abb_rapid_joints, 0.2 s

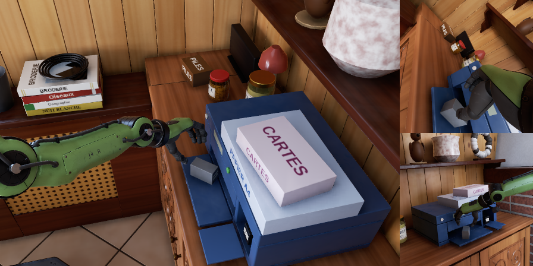R joints -4 23 76 -20 2, 486 -388 89, 26 -36 -90, 97 10 23, 53, tips 15 13 124, 21 81 125, 4 81 125, -12 82 122. Torso joints 944. Camera -90 -767 772, 63 38 -67, 52 -85 1
MoveAbsJ [-4.4,23.4,76.1,-20.2,1.9], vmax, fine, tool0;
g_MoveTo 52.8;
Set_thumb [15.0,12.9,124.3];
Set_index [21.0,80.8,125.5];
Set_middle [4.0,80.7,125.2];
Set_ring [-12.4,81.8,121.7];
Set_torso [944.5];

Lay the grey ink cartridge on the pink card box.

MoveAbsJ [-1.1,22.3,67.7,-16.4,1.3], vmax, fine, tool0;
g_MoveTo 53.3;
Set_thumb [15.2,13.2,124.3];
Set_index [21.0,81.0,125.5];
Set_middle [4.1,80.9,125.2];
Set_ring [-12.5,81.5,121.7];
